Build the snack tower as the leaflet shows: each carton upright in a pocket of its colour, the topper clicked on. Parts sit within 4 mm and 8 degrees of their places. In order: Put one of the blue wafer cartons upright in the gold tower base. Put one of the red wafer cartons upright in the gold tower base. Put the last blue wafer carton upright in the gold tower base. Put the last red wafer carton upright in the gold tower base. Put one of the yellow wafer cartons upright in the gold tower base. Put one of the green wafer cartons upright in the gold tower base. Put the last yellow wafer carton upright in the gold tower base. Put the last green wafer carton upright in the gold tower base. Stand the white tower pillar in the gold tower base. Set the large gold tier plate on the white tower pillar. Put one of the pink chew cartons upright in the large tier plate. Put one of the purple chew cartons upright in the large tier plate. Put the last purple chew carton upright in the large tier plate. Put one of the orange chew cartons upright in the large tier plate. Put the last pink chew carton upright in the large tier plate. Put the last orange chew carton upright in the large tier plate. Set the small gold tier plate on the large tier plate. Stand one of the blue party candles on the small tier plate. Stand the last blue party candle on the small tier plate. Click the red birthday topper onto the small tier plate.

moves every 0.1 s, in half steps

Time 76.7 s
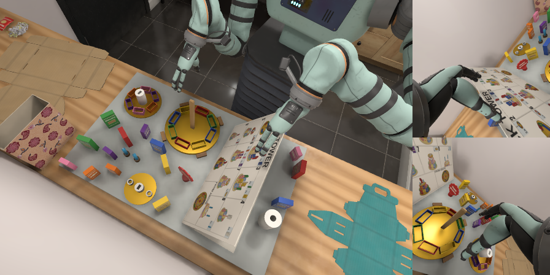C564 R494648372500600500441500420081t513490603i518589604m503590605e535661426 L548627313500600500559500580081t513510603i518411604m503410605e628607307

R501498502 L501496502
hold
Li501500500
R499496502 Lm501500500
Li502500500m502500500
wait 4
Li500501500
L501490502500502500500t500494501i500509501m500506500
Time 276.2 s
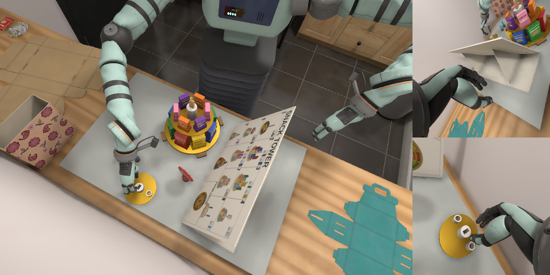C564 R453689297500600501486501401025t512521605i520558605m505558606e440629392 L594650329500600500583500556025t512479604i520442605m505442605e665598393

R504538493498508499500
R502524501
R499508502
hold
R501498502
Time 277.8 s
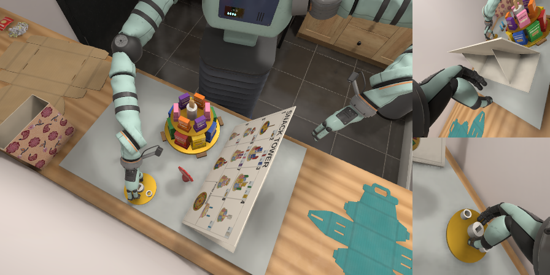C564 R454701296500600500484500401041t512513605i520567605m505566606e446636390 L594650329500600500583500556025t512479604i520442605m505442605e665598393

R499504502500500500500
hold
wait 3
Rt500506500i500495500m500494500
hold
Ri500495500m500494500
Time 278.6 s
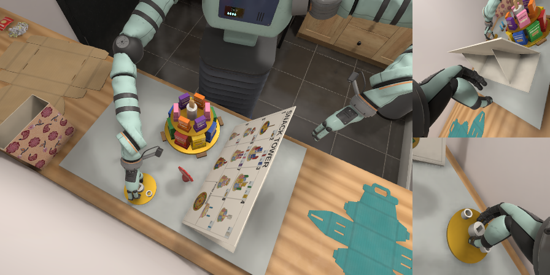C564 R454702296500600500484500401034t512516605i520563605m505562606e447636390 L594650329500600500583500556025t512479604i520442605m505442605e665598393

Rt500505500i500495500m500494500
Rt500505500i500495500m500494500
Rt500505500i500495500m500494500
Rt500499500i500495500m500499499
Rt501506499i500499500m500497499
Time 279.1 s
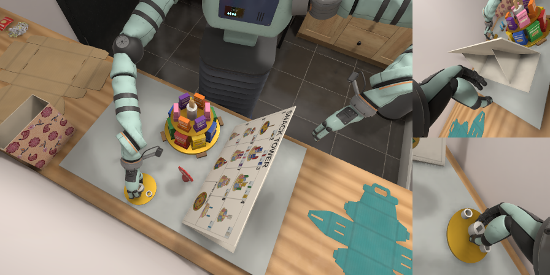C564 R454702296500600500484500401025t512519605i520558605m505556606e447636390 L594650329500600500583500556025t512479604i520442605m505442605e665598393

Rt501515496i499496499m500494497
Rt502521494i499494498m500491497
Ri499492497m500491496
Ri499491498m500490497
Ri499491498
hold
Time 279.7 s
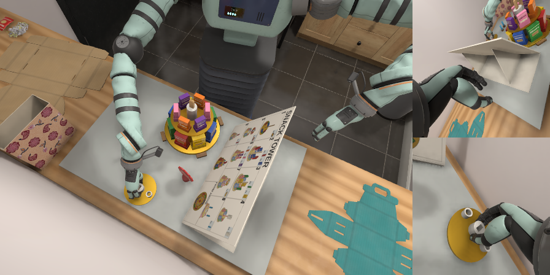C564 R454702296500600500484500401023t513521604i520557605m505556606e447636390 L594650329500600500583500556025t512479604i520442605m505442605e665598393

hold
R501488504
R500476506e492484500
R504452509500496500500
R509430515500490500500
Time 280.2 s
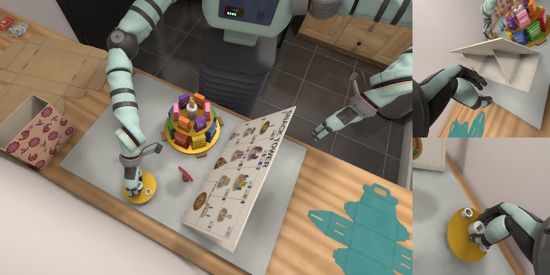C564 R455695297500600500486500401023t513521604i520557605m505556606e443633390 L594650329500600500583500556025t512479604i520442605m505442605e665598393

R517420529500480500500
R527418540500472500500t501521493i499490497m500488495
R531426547501464498500
R535436555501460498500
R539444558501458498500
